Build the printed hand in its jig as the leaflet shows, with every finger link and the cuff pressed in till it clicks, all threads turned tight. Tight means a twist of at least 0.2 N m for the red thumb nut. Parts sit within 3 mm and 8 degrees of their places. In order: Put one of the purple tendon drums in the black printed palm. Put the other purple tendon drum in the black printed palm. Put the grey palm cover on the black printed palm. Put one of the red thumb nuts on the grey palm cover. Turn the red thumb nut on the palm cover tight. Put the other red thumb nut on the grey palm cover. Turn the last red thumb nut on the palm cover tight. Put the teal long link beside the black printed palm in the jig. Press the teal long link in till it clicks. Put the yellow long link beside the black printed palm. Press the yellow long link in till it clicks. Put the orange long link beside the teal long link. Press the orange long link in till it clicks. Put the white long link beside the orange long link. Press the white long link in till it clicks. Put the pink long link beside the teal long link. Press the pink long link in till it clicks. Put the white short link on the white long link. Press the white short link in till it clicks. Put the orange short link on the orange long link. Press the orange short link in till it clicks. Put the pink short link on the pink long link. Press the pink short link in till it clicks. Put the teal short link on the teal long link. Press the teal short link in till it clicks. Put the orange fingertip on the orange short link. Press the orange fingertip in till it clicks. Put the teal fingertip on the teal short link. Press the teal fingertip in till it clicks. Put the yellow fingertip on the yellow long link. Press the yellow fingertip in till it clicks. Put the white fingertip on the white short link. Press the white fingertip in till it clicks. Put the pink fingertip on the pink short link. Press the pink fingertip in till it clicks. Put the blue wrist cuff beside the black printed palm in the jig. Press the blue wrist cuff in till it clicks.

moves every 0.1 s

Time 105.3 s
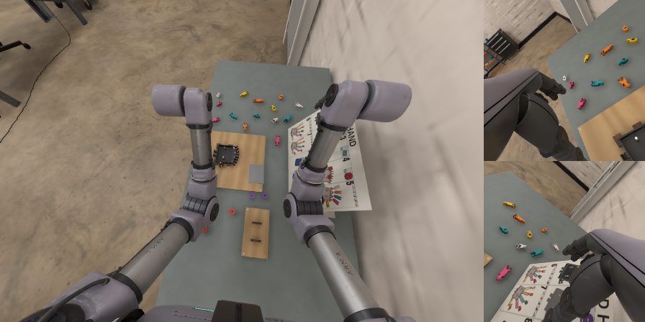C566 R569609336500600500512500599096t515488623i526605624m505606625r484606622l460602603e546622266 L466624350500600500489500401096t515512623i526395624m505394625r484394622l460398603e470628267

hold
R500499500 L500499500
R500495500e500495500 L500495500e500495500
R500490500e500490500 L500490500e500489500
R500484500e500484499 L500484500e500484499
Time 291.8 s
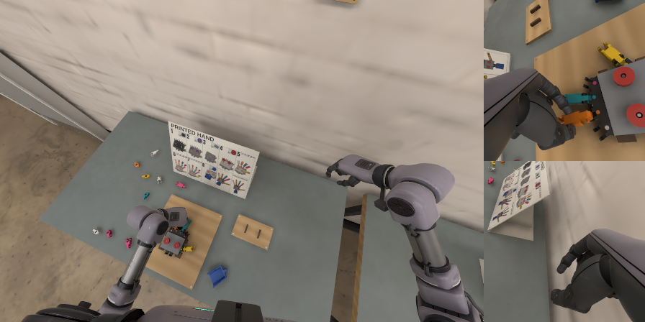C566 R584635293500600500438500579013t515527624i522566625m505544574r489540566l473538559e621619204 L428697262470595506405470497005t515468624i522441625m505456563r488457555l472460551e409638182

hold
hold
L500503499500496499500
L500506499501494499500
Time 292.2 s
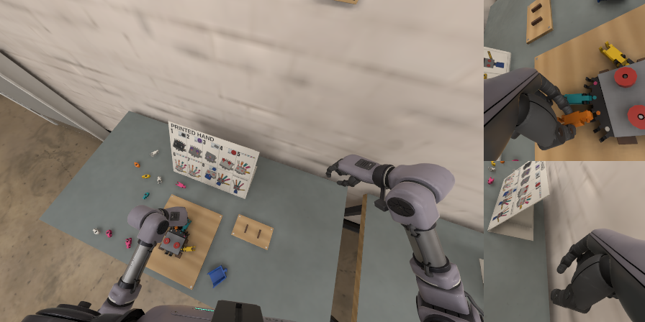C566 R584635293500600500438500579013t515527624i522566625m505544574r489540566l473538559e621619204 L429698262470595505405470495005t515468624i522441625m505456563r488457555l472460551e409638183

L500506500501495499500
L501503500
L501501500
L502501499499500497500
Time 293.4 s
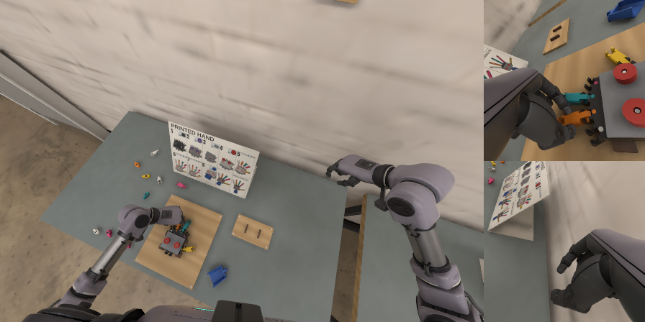C566 R584635293500600500438500579013t515527624i522566625m505544574r489540566l473538559e621619204 L428703262500600498400500493005t515468624i522441625m505456563r488457555l472460551e387626190

hold
hold
Lt503490497i499510496
Lt501497499i500503499
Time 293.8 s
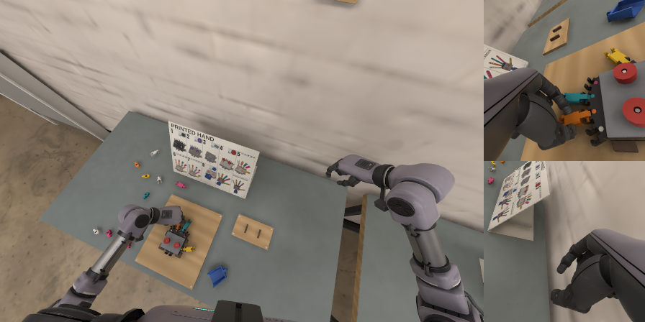C566 R584635293500600500438500579013t515527624i522566625m505544574r489540566l473538559e621619204 L428703262500600498400500493005t515468624i522441625m505456563r488457555l472460551e387627191

Lt500501500i500499500
hold
Li500499500
Lt500501500i500499500
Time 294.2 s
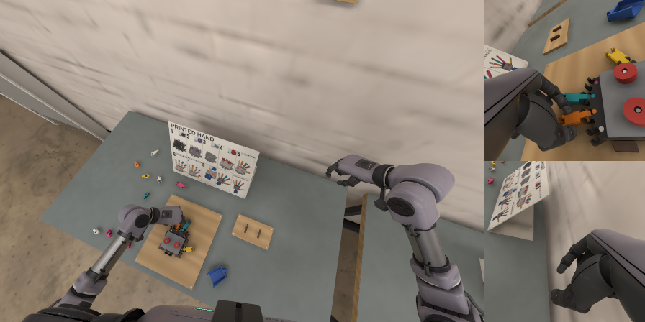C566 R584635293500600500438500579013t515527624i522566625m505544574r489540566l473538559e621619204 L428703262500600498400500493008t515470624i522439625m505456563r488457555l472460551e387627191

Lt500503500i500497500
hold
Li500497500m500500501r500501501l500500501
Lm500501505r500501505l500501504
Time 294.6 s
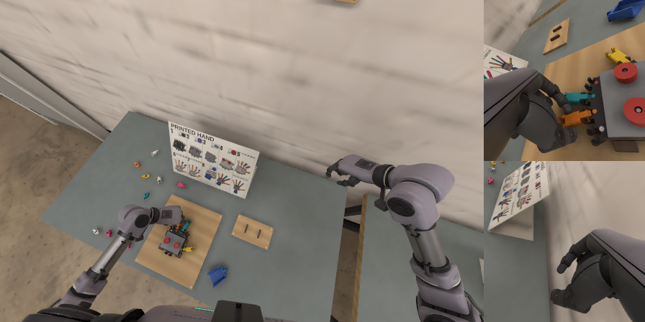C566 R584635293500600500438500579013t515527624i522566625m505544574r489540566l473538559e621619204 L428703262500600498400500493012t515472624i522436625m505456563r488458556l472460552e387627191

L500499500i500498500m500500506r500501506
L500495500m500500506r500500506l500501504
L499491498500501503500m500500506r500501505l500501504
L494489492500503511500t500501500m500501505r500501504
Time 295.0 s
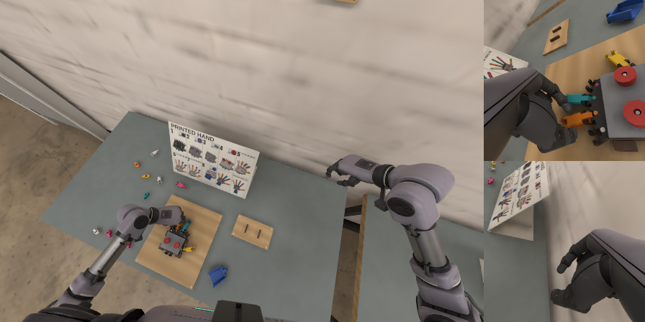C566 R584635294500600500438500579013t515527624i522566625m505544574r489540566l473538559e621619204 L427700262497600499400497494012t515472624i522434625m505456571r489459563l473461557e386625190

L491490487500504518500m500500504r500502503l500501503
L491492486500504518500r500501502l500501502
L492495489500503515500
L495500494500502509500
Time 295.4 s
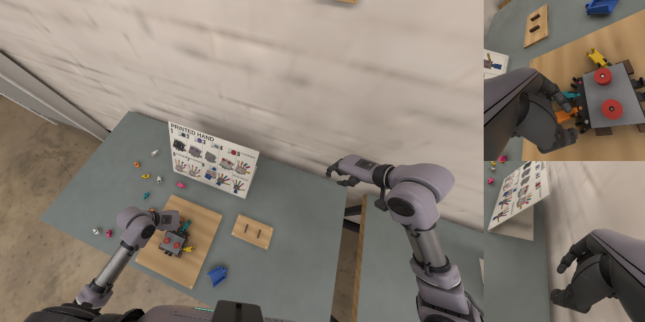C566 R584635293500600500438500579013t515527624i522566625m505544574r489540566l473538559e621619204 L423697256474597500403474499013t515473624i522434625m505456574r489460566l473462559e391628184

L498504498
L501507500
L502509500500500501500
L502512500i500498501
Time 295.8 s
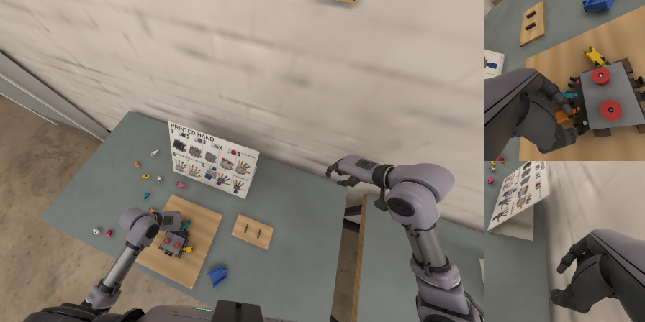C566 R584635293500600500438500579013t515527624i522566625m505544574r489540566l473538559e621619204 L424699256473596500404473499011t515473624i522439623m505456574r489460566l473462559e396631183

L501514499i500495502
L498514500i501491504
L496513500i501487505
L494512500i501483506
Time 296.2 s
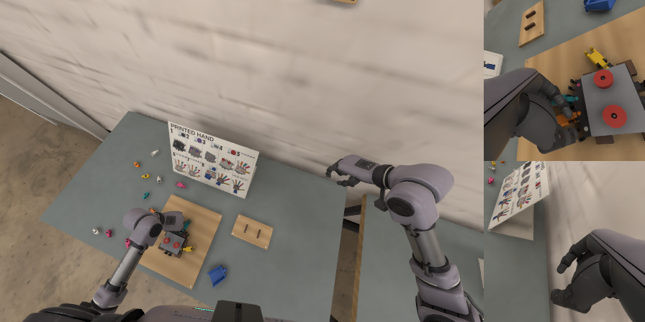C566 R584635293500600500438500579013t515527624i522566625m505544574r489540566l473538559e621620204 L425701256474596499404474499007t515473624i521446621m505456574r489460566l473462559e400633182

Li502479507
Li502476507
Li502473507
L493510500i502471507
L491499500i502470507
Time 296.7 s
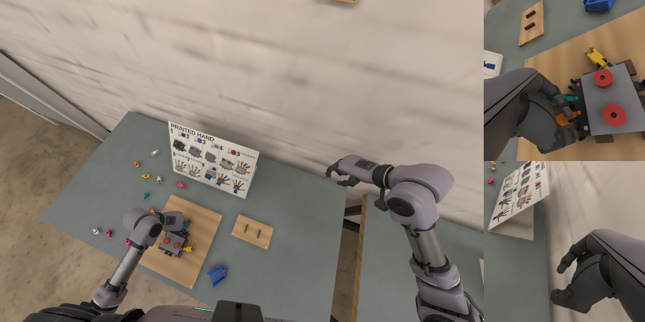C566 R584635293500600500438500579013t515527624i522566625m505544574r489540566l473538559e621620204 L425700256473596499404473499008t515473624i521444621m505456574r489460566l473462559e400633182

L489488502i502470507
L491486507501496500500i502473504
L494488513501490499500t500501500i501484500
L488489525501481498500t500503501i499507499
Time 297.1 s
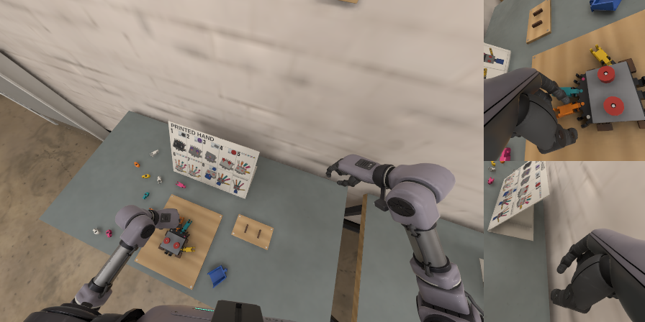C566 R584634293500600500438500579013t515527624i522566625m505544574r489540566l473538559e621619204 L421695259473596498404473493023t515473624i524414628m505456574r489460566l473462559e389626186

L480490536501474497500i498515498
L477494545501468496500t500502500i498515498
L476498550502465496500
L475501551503463496500i500503500
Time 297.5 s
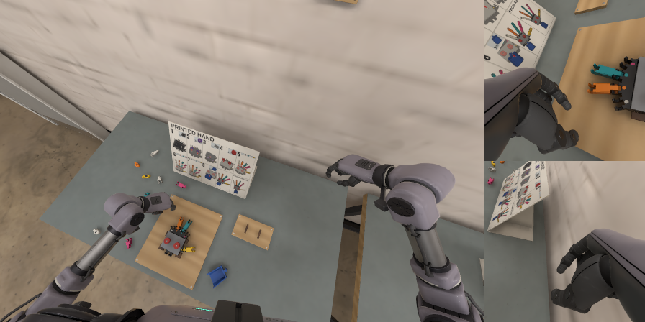C566 R584635294500600500438500579013t515527624i522566625m505544574r489540566l473538559e621619204 L413692276480597489415477453018t515476624i523430626m505456574r489460566l473462559e378620197

L473501552504462496500
L474501551504463497500i500501500
L475501550504463498500
L475501550504462499500
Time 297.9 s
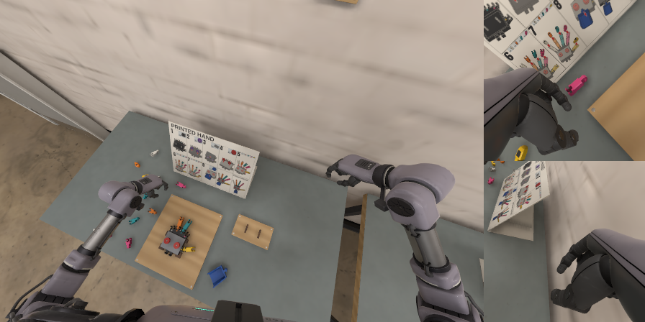C566 R584635293500600500438500579013t515527624i522566625m505544574r489540566l473538559e621619204 L402693298493599486452484414018t515476624i522431626m505456574r489460566l473462559e381625206

L475501550505463499500
L475501550505463500500
L475501550505462501500
L475501551505461502500
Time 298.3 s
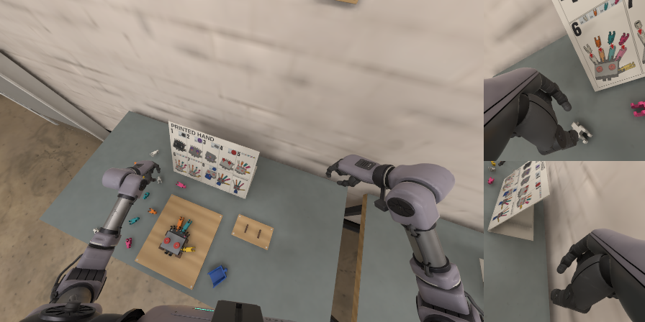C566 R584635293500600500438500579013t515527624i522566625m505544574r489540566l473538559e621619204 L392693319501599490503490401018t515476624i522431626m505456574r489460566l473462559e393636218

L475501550505462502500
L476501549504463503500
L476501549504463503500
L480501545503467503500
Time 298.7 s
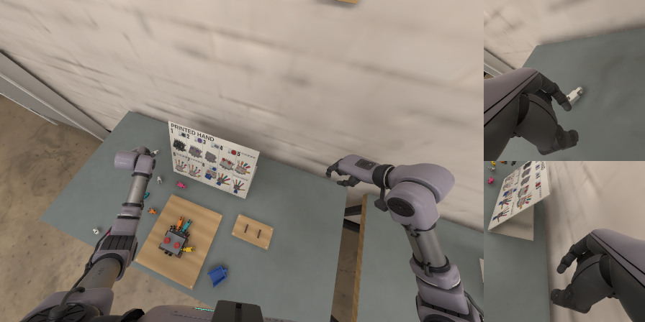C566 R584635293501600500438500579013t515527624i522566625m505544574r489540566l473538559e621620204 L381693340503600497555495416018t515476624i522431626m505456574r489460566l473462559e408640240

L483501537502472504500
L489501527502480504500
L495500517501488503500
L498501507500494502500
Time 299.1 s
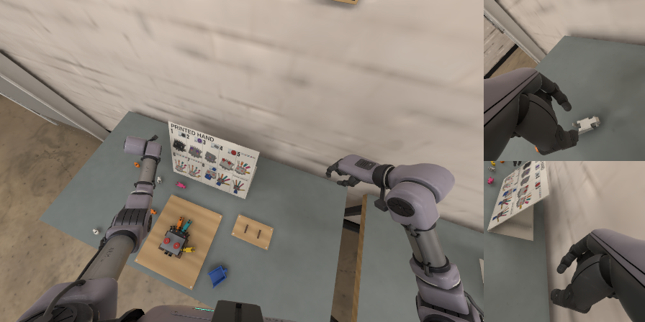C566 R584635293500600500438500579013t515527624i522566625m505544574r489540566l473538559e621620204 L376693352501600500577499437018t515476624i522431626m505456574r489460566l473462559e416635258

L499501502500498501500
hold
hold
hold
hold
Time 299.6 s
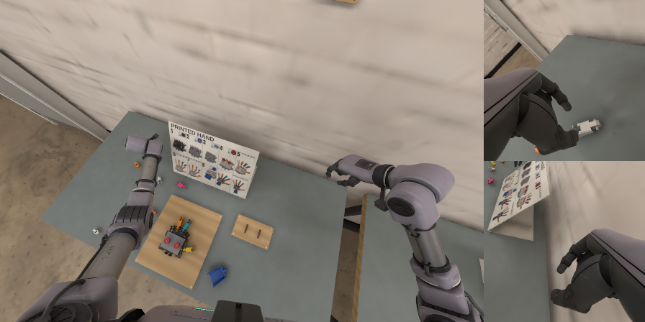C566 R584635293500600500438500579013t515527624i522566625m505544574r489540566l473538559e621619204 L375694353500600500579500438018t515476624i522431626m505456574r489460566l473462559e417635259

L500508499
L500516500
L500523500
L500524500t500499500i500502500
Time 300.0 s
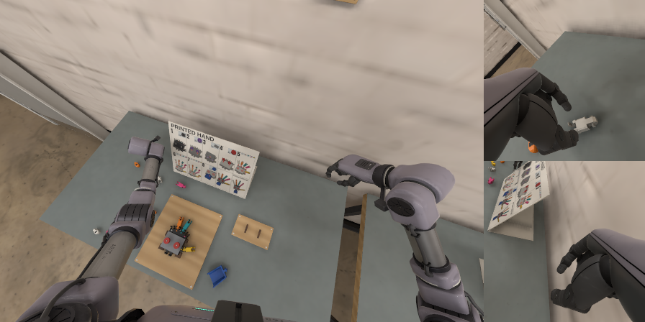C566 R584635293500600500438500579013t515527624i522566625m505544574r489540566l473538559e621619204 L375698352500600500579500438018t515476624i522431626m505456574r489460566l473462559e418634261

L500518500t500496500i499505500
L501511500
L500504500t500496500i499505500
L500501500t500496500i499506500
